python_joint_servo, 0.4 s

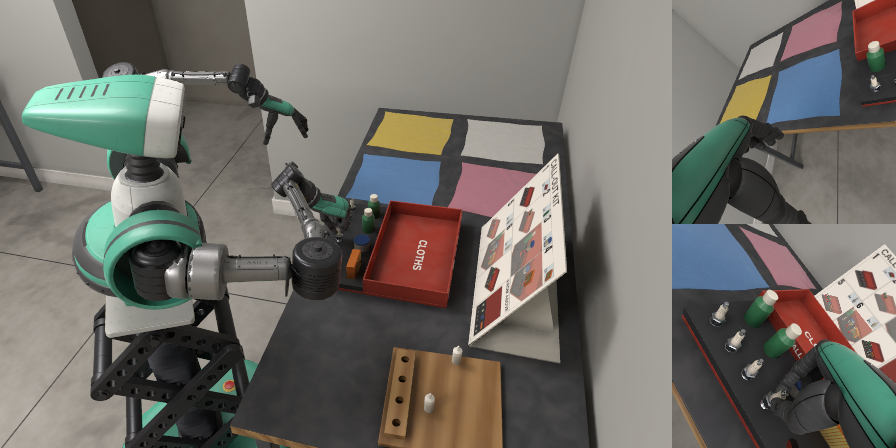R joints 90 19 -91 110 41 -95 95, 473 38 65, 7 -3 -100, 99 -11 7, 0, tips 16 39 123, 16 56 125, 6 45 63, -10 43 56, -22 42 51. L joints 53 108 -34 130 89 -59 33, 420 357 190, 0 0 -100, -100 1 0, 96, tips 15 12 123, 21 -106 124, 4 -106 125, -13 -107 122, -28 -104 102. Torso joints 233. Base. Camera 174 -1024 975, 21 75 -63, 95 -31 -5
right.servo_j([1.575, 0.330, -1.592, 1.919, 0.720, -1.662, 1.664])
right.gripper.move(0.000)
right.move_thumb(0.016, 0.039, 0.123)
right.move_index(0.016, 0.056, 0.125)
right.move_middle(0.006, 0.045, 0.063)
right.move_ring(-0.010, 0.043, 0.056)
right.move_little(-0.022, 0.042, 0.051)
left.servo_j([0.925, 1.883, -0.599, 2.264, 1.546, -1.032, 0.576])
left.gripper.move(0.096)
left.move_thumb(0.015, 0.012, 0.123)
left.move_index(0.021, -0.106, 0.124)
left.move_middle(0.004, -0.106, 0.125)
left.move_ring(-0.013, -0.107, 0.122)
left.move_little(-0.028, -0.104, 0.102)
torso.move(0.233)
base.move(0.000, 0.000, 0.000)

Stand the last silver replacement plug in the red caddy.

right.servo_j([1.571, 0.328, -1.593, 1.915, 0.718, -1.660, 1.663])
right.move_thumb(0.019, 0.068, 0.109)
right.move_index(0.023, 0.024, 0.108)
right.move_middle(0.006, 0.044, 0.064)
right.move_little(-0.021, 0.041, 0.052)
